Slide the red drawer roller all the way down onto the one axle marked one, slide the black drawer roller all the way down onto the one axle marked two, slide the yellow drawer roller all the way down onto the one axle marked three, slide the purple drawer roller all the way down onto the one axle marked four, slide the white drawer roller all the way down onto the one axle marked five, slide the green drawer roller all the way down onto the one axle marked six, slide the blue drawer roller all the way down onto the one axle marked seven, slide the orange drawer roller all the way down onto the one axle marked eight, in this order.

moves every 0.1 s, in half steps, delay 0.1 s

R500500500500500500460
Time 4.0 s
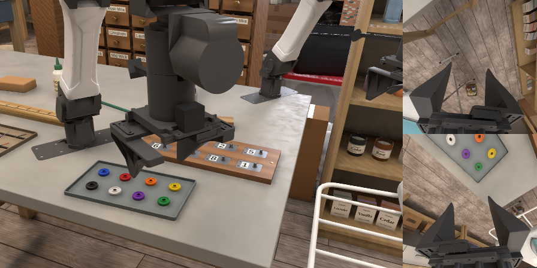C527 R488571361499600503581499559075 L608572447499600501581501559075

R494502508500494500460
R487506522498484498472
R473512543498474498500
R464518561498470500500
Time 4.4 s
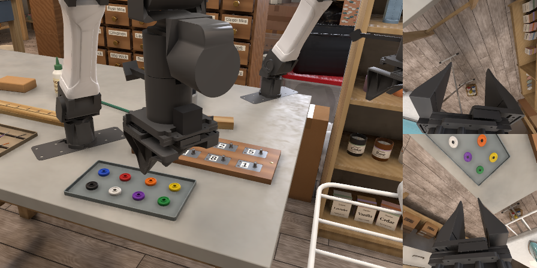C527 R486573363499600503578499563033 L608572447499600501581501559075

R456524577500470500500
R446532589500470500500
R440544592500470500500
R442556591500470500500
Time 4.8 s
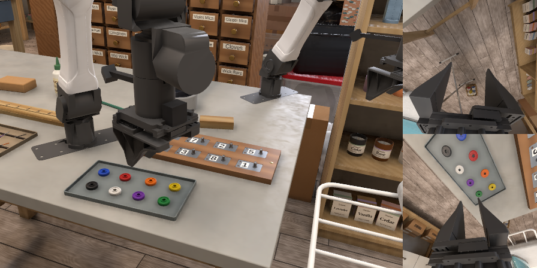C527 R478579378498600504564499577033 L608572447499600501581501559075

R452558577500470500500
R461554559502470500500
R475544535502476502500
R484536518504488504500
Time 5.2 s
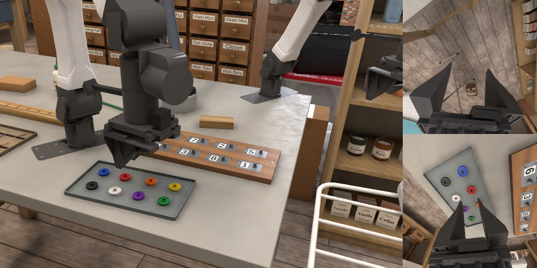C527 R469589391497600504549498587033 L608572447499600501581501559075

R492524510504494504500
hold
R498510504
R498508504
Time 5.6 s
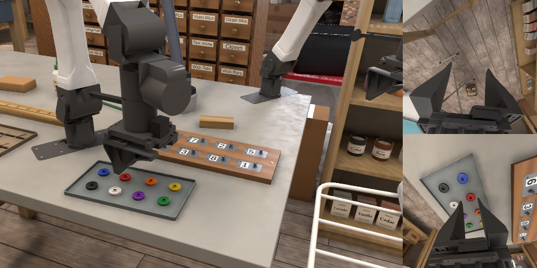C527 R468592392496600506546497589033 L608572447499600501581501559075

hold
R498516504502502502500
R500532504500510502500
R498538504500512502500
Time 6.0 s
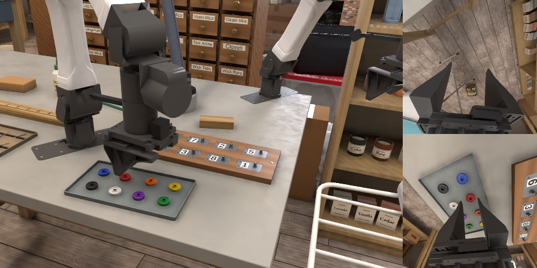C527 R468594392495600506547497588033 L608572447499600501581501559075

R498528504
R498516504
hold
R496506502502502502500
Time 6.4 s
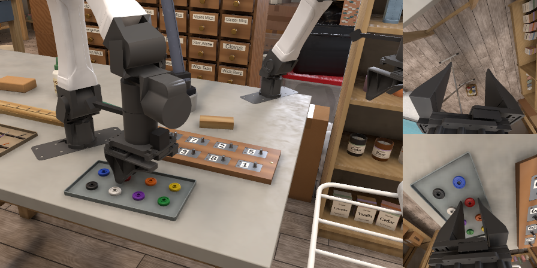C527 R469598393496600506551497586033 L608572447499600501581501559075

hold
R498506502
R500500500500500500500
R502492496496498496500
R502488494494498494500
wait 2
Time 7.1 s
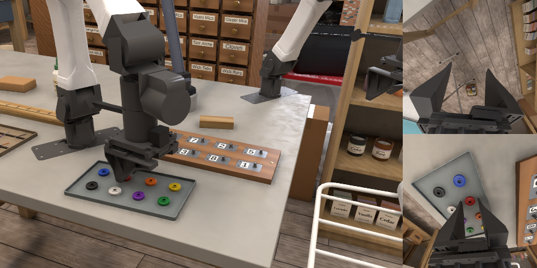C527 R469597392497600504550498586033 L608572447499600501581501559075

R500496500
hold
R498498500502500502500
R496502502504500504500
R498504504506500506500
hold
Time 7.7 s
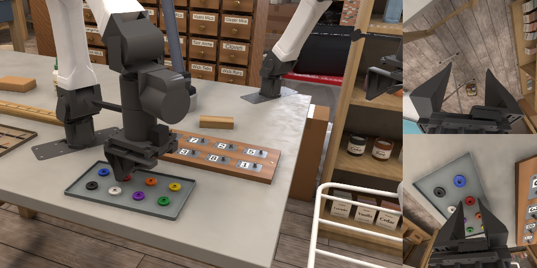C527 R469597393496600505550498586033 L608572447499600501581501559075

hold
hold
R502498500500500500467
hold
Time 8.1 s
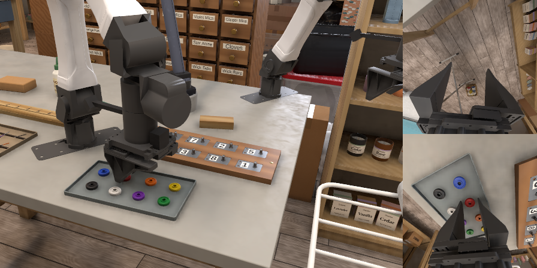C527 R468597393495600506550497587033 L608572447499600501581501559075

R500498502
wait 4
R508480502498504498500
R516464502496510498500
R538458505496514500500
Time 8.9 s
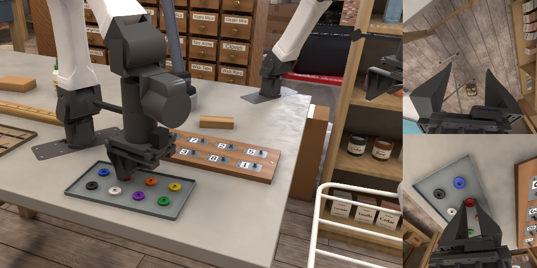C527 R468597393495600506551497586021 L608572447499600501581501559075

R560462510500516502500
R588468516500518502500
R611474519500518502500
R623480523498518502500
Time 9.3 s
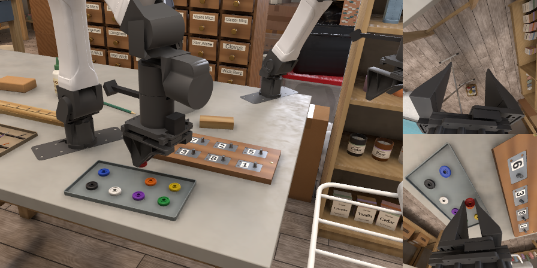C527 R478590395495600506559498581021 L608572447499600501581501559075

R625484523498518502500
R625488525500518502500
R625494523498518502500
R621502521498518502500
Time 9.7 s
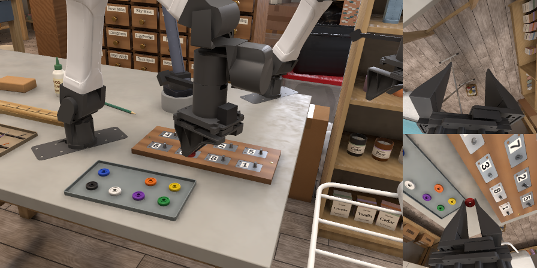C527 R501586398495600505568500573021 L608572447499600501581501559075

R613508519496518502500
R596512514496518504500
R580516510496518504500
R562520506496516500500
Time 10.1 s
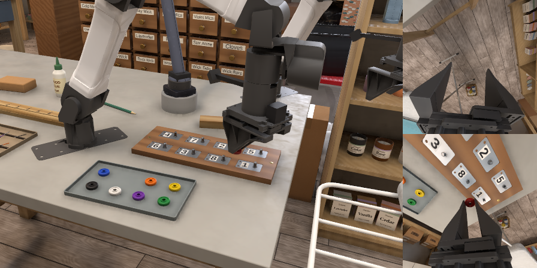C527 R522586402495600503576502565021 L608572447499600501581501559075

R546524505496514498500
R522528503498508502500
R506528502
R500512496
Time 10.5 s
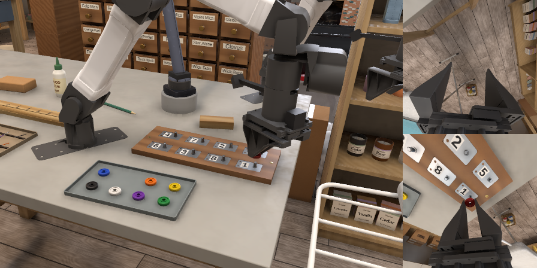C527 R530589403495600502582503558021 L608572447499600501581501559075

R502500494500500500500
R500496496500500500500
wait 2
R502504496496510502500
R502510496494518506500
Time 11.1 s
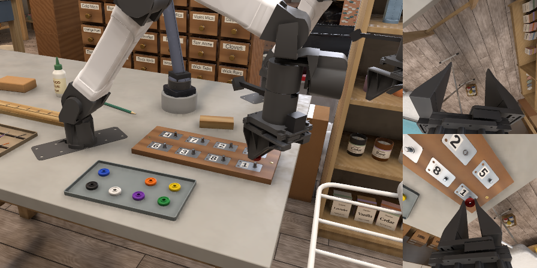C527 R530590402495600503582503557021 L608572447499600501581501559075

R502512496494516506500
R500514496498508506500
R500516496
R500518500500500506500
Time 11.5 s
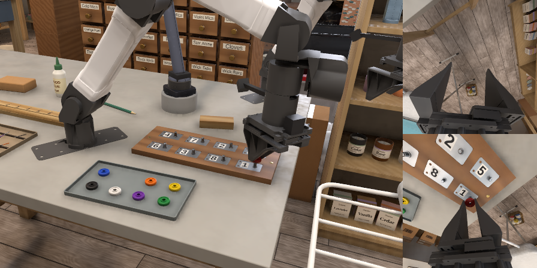C527 R530591402493600501586506550021 L608572447499600501581501559075

R498514500
R498514498500502504500
R498518500506504502500
R498522502508504500500
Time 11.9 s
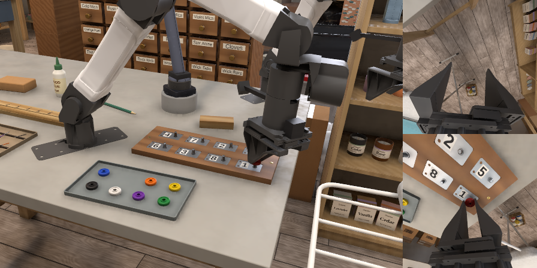C527 R530593402491600501586507550021 L608572447499600501581501559075

R498522500508504500500
R496522500
hold
hold
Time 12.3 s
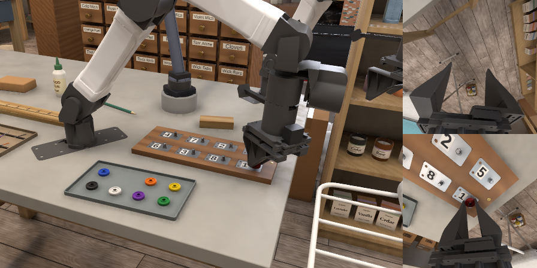C527 R531594402493600505587504549021 L608572447499600501581501559075

R498504502500500500513
R500494502
R502486500500500498500
R506478500498500496500
R508472500
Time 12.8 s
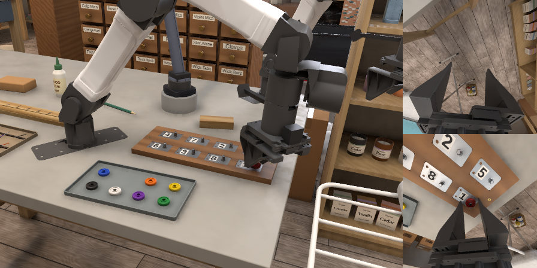C527 R530594403492600505587505549034 L608572447499600501581501559075

R506466498498500494500
R488462496500494494500
R468462495502484494500
R440466488502480494500
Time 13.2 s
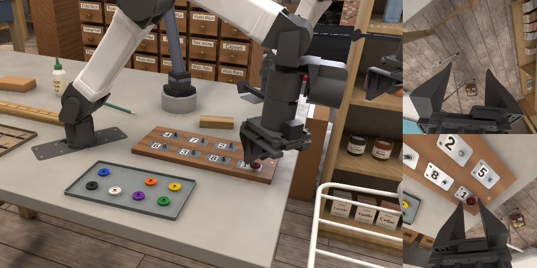C527 R529591402492600505586504550034 L608572447499600501581501559075

R413474478500478496500
R391480471500478496500
R379486467500478496500
R373494469500478496500
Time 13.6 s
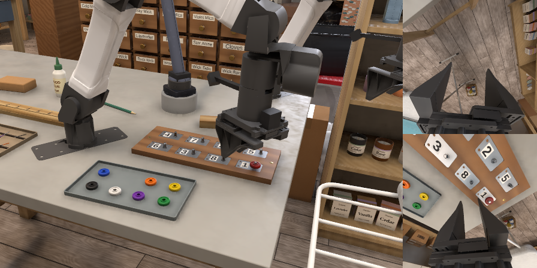C527 R515587399494600504578502562034 L608572447499600501581501559075

R373498473500478498500
R377502475500478498500
R379504473500478498500
R379506471500478498500
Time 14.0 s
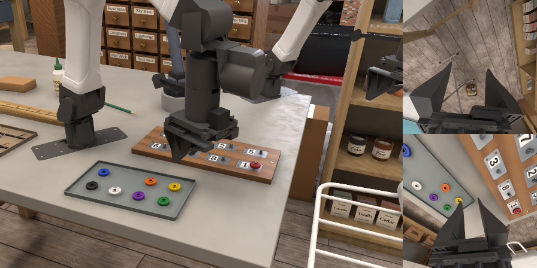C527 R492587393495600504569500572034 L608572447499600501581501559075

R377508473500478498500
R379512475500478498500
R385518479500476498500
R406524482502476498500
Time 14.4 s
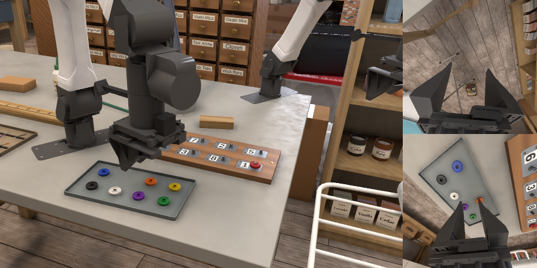C527 R470589388496600504558499581034 L608572447499600501581501559075

R430528488502478498500
R456530495504486500500
R478528503504494502500
R490520504
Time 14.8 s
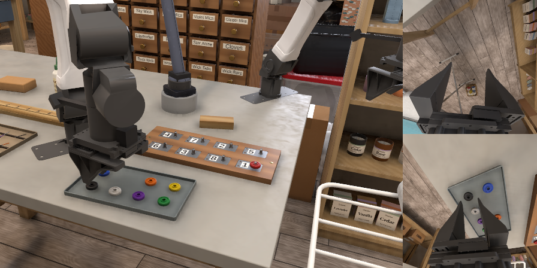C527 R456594385497600506547497588034 L608572447499600501581501559075

hold
hold
hold
R498512502502498502500
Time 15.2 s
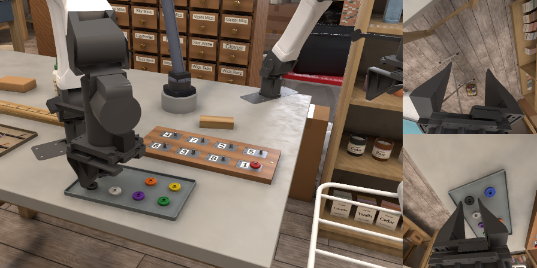C527 R455595386496600506547497588034 L608572447499600501581501559075

R500516502
R500516502
R500512500502498500500
R498510500
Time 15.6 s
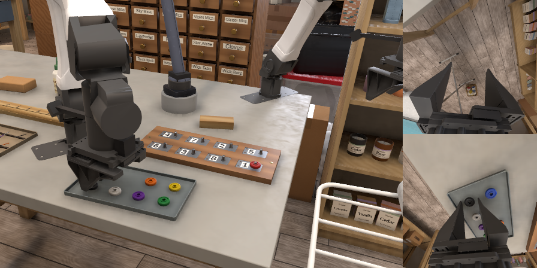C527 R456597386496600506547496588034 L608572447499600501581501559075

hold
hold
hold
R500502502500500500466
R502500500
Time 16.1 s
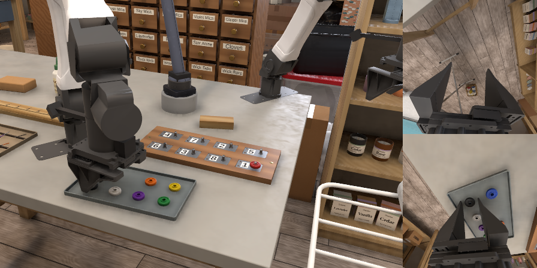C527 R456597385496600506546496589034 L608572447499600501581501559075

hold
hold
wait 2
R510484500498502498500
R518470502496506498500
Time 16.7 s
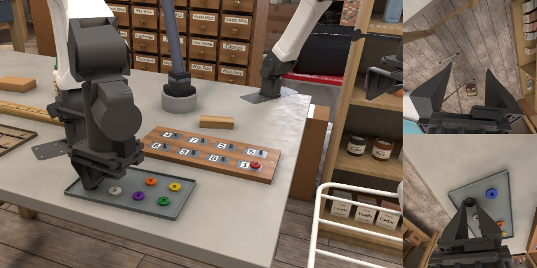C527 R456597385496600507546496589021 L608572447499600501581501559075

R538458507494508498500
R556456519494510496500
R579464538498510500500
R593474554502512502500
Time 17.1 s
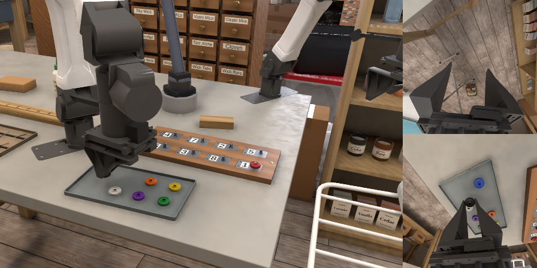C527 R463591388497600505551497586022 L608572447499600501581501559075

R604480561502512504500
R606484563500512504500
R608486563500512502500
R612488563500512502500
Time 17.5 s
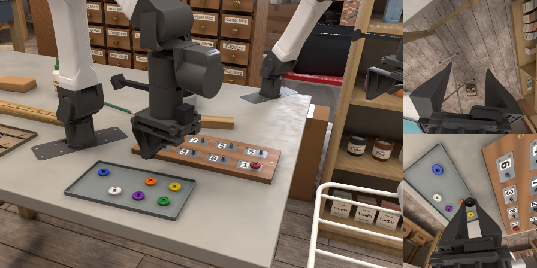C527 R482588399495600505557498582021 L608572447499600501581501559075

R612492563498512502500
R612496561498510502500
R608502559498510502500
R599506552498512502500
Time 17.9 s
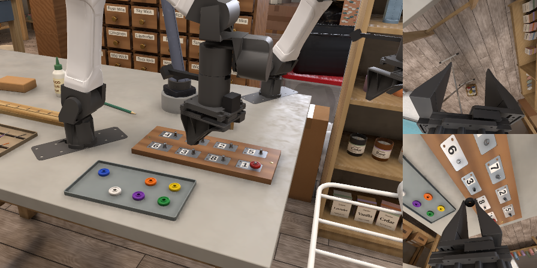C527 R502586410495600504562500578021 L608572447499600501581501559075

R583510544496512502500
R569514534494510502500
R557518527496508500500
R544522519496508498500
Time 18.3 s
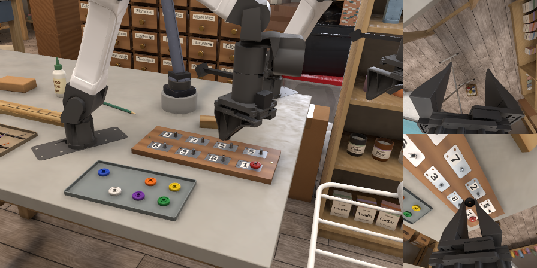C527 R517588418495600502568502574021 L608572447499600501581501559075

R522524513498506500500
R504522508498502504500
R498510502500500502500
R500500500500500500500
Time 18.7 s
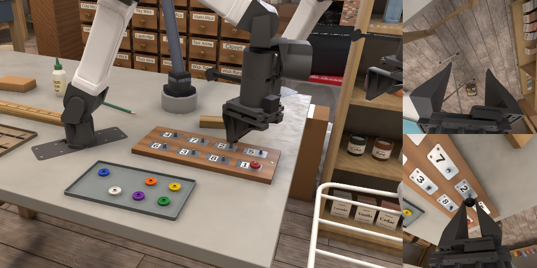C527 R521591420495600502570502572021 L608572447499600501581501559075

R500498502
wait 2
R500504504506492500500
R498506508510486502500
R498510510508486504500
R498512506
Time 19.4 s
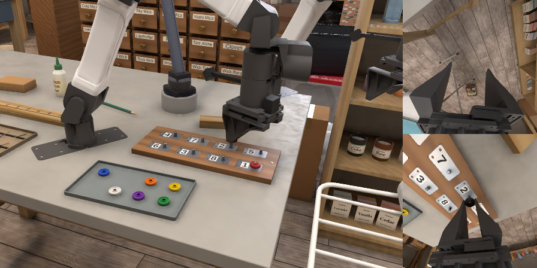C527 R520591421495600505566500575021 L608572447499600501581501559075

R500512504502498504500
R500514504502500504500
R498514504502500506500
R498514504
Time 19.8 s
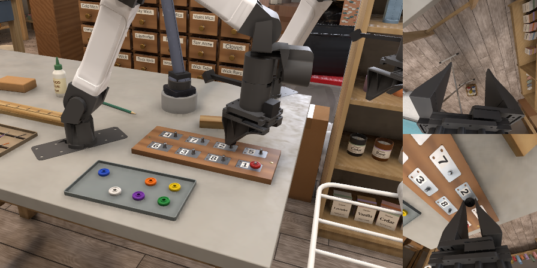C527 R520592421493600505565501576021 L608572447499600501581501559075

R498516504498496504500
R498518502494496502500
R496518502494496502500
R496520502
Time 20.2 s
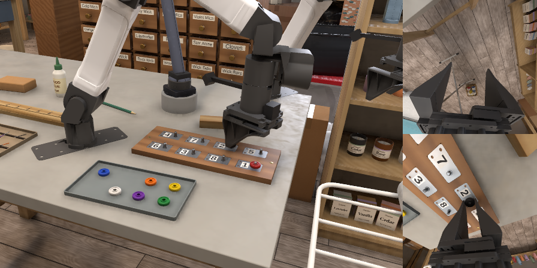C527 R520594421492600503564503577021 L608572447499600501581501559075

R496516504
hold
hold
R498502504500500500513
R502492506
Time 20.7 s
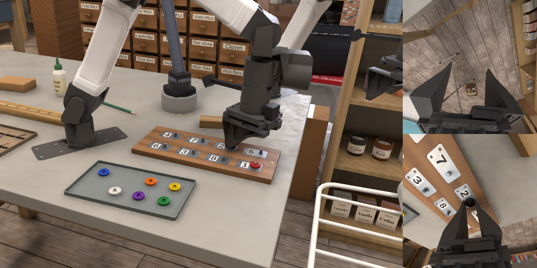C527 R520594421492600502563503577023 L608572447499600501581501559075

R504486504500500498500
R506480502500500496500
R508474502498500494500
R506466500
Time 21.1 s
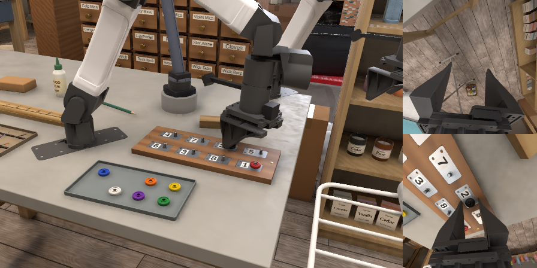C527 R519594421491600503563503577034 L608572447499600501581501559075

R502458492500496492500
R492456482502492492500
R469460463502490496500
R446468439502490498500
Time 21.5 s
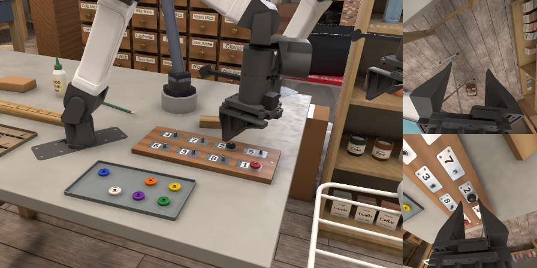C527 R518588419493600503561502580034 L608572447499600501581501559075

R434480422500490498500
R430490414500490498500
R432498412500488498500
R432506410500488498500
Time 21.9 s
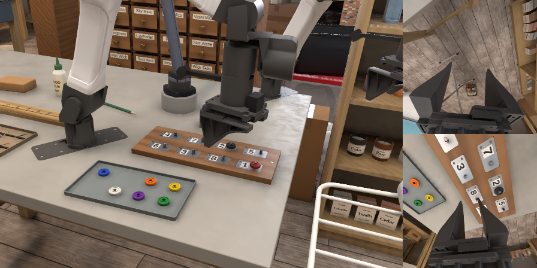C527 R507586405495600503556501583034 L608572447499600501581501559075

R432514412500488498500
R436522416500490498500
R446532437504490498500
R459538459506490500500
